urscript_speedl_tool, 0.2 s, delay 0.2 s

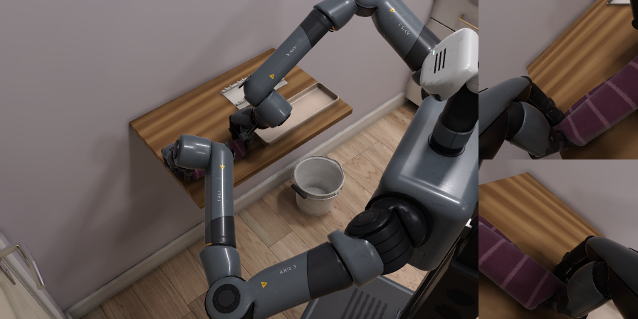R -4 1021 892, 0 100 -1, -60 1 80, 9, tips 17 32 124, 25 62 125, 6 53 125, -13 40 67. L -160 1020 785, 0 100 -2, 53 -1 -85, 3, tips 16 -33 124, 24 -53 126, 6 -52 125, -13 -40 67. Base. Camera 1887, -1 78 63, 100 1 0

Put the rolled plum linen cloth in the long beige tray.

speedl(in_tool([0.000, -0.003, -0.012, 0.00, 0.00, 0.00]), a=5) # right
rq_move(255) # right
set_thumb([0.000, 0.013, 0.000]) # right
set_index([-0.001, -0.016, 0.005]) # right
set_middle([0.000, -0.007, 0.000]) # right
set_ring([0.000, 0.000, 0.000]) # right
speedl(in_tool([0.000, 0.000, -0.014, 0.00, 0.00, 0.00]), a=5) # left
rq_move(255) # left
set_thumb([0.007, -0.063, -0.024]) # left
set_index([-0.002, 0.027, -0.012]) # left
set_middle([0.000, 0.022, -0.015]) # left
set_ring([0.000, 0.001, -0.016]) # left
set_base([0.000, 0.000, 0.00])
